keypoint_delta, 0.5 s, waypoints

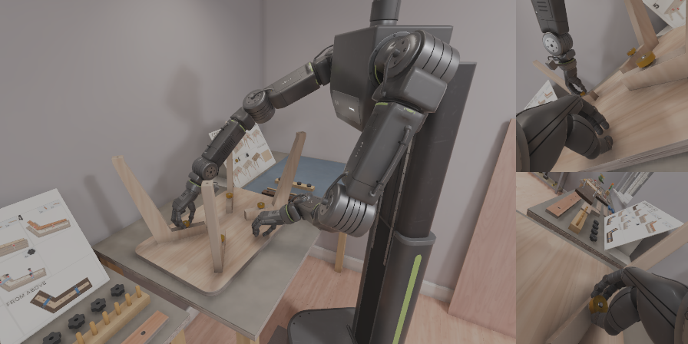R -257 536 812, 0 100 0, -79 0 -61, 17, tips 9 23 103, 26 50 104, 6 56 106, -8 36 47, -18 35 43. L 6 573 806, -33 94 8, 91 34 -22, 10, tips 12 -29 103, 17 -52 106, 3 -52 105, -11 -52 102, -23 -54 92. Base. Camera 605, 0 39 92, 100 1 0

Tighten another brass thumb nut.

R499500500488501488513501511t514542475i491484492m498475487r500500500l501499501 L500510498522509493476492504t500526503i500500500m500500501r500500500l500500500 B500500501
